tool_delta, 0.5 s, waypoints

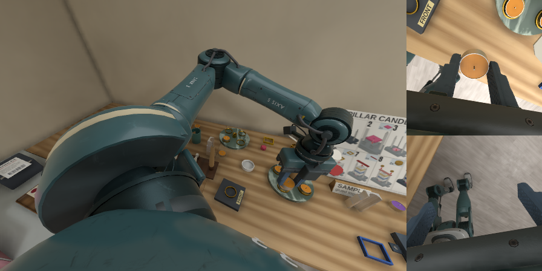R 480 61 -161, 0 100 0, 49 0 -87, 110. L 258 374 223, 1 100 0, 100 -1 -9, 36. Base. Head 61 41. Camera 1356, 0 65 76, 100 0 0

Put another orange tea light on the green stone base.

R500500500500500500500 L621415535501501500496 B500500500
